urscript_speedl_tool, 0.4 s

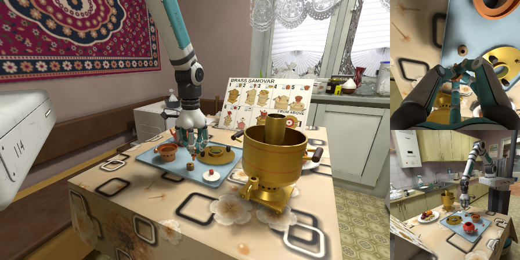R -17 286 572, 0 100 0, 96 0 30, 9, tips 0 -3 143, 14 -5 140, 9 15 145, -9 15 145, -15 -5 140. Base. Camera 1135, -1 35 94, 100 3 0

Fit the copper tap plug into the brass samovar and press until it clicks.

speedl(in_tool([-0.194, 0.008, -0.100, -0.02, 0.02, -0.42]), a=5)
rq_move(255)
set_thumb([0.000, 0.000, 0.000])
set_index([0.000, 0.000, 0.000])
set_middle([0.000, 0.000, 0.000])
set_ring([0.000, 0.000, 0.000])
set_little([0.000, 0.000, 0.000])
set_base([0.000, 0.000, 0.000])
